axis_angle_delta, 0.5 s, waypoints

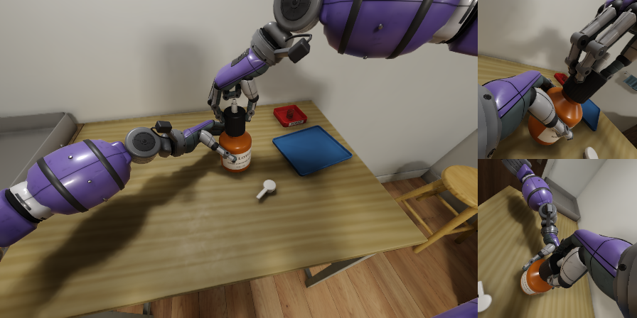R 531 -103 161, 0 -1 -100, 35 94 -1, 42, tips 15 17 125, 25 74 125, 7 75 125, -10 40 61. L 536 -104 68, -36 -84 -40, -92 40 -1, 79, tips 16 6 125, 21 -87 126, 4 -88 126, -12 -88 122. Base. Head -15 48. Camera 183 -21 411, 64 -17 -74, -26 -97 0

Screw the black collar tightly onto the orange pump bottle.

right position: 0.0 0.0 0.1; rotation: 0.01 -0.01 -1.00 47.6; gripper: 2.7; thumb: 0.4 3.9 -1.3; index: -0.3 -2.2 -0.6; middle: -0.1 -2.1 -0.7; ring: 0.0 0.1 -0.4
left position: -0.1 0.0 -0.3; rotation: 0.98 0.19 0.00 0.4; gripper: 6.3; thumb: 0.0 -2.7 0.3; index: -0.1 1.9 -0.2; middle: 0.0 1.0 -0.1; ring: 0.0 0.5 0.0
base: 0.0 0.0 0.0
